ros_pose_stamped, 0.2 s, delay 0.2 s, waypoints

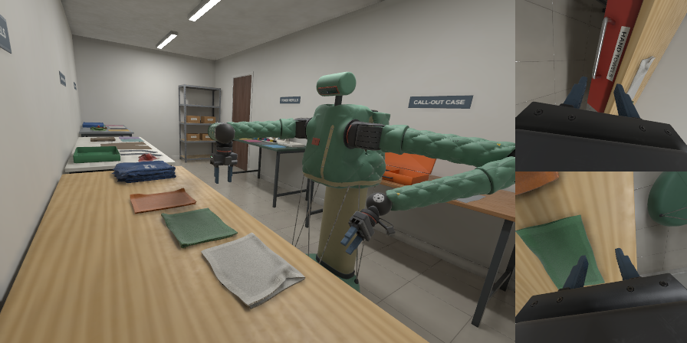R 762 1 964, 1 0 -100, -100 0 -1, 50. L 503 488 819, 76 1 -64, 64 1 76, 50. Base. Camera 1214 944 1264, -54 -81 -24, -84 55 6
right_pose: {position: {x: 0.7618, y: 0.0010, z: 0.9636}, orientation: {x: -0.706, y: 0.708, z: -0.002, w: 0.002}}
right_gripper: {position: 0.0504}
left_pose: {position: {x: 0.5033, y: 0.4882, z: 0.8193}, orientation: {x: 0.638, y: 0.644, z: 0.299, w: 0.297}}
left_gripper: {position: 0.0501}
base: {forward: 0.0000, left: 0.0000, turn_left: 0.000}

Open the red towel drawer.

right_pose: {position: {x: 0.7617, y: 0.0010, z: 0.9637}, orientation: {x: -0.706, y: 0.708, z: -0.002, w: -0.003}}
left_pose: {position: {x: 0.4889, y: 0.4880, z: 0.7893}, orientation: {x: 0.609, y: 0.612, z: 0.357, w: 0.356}}
base: {forward: -0.0008, left: 0.0002, turn_left: 0.000}
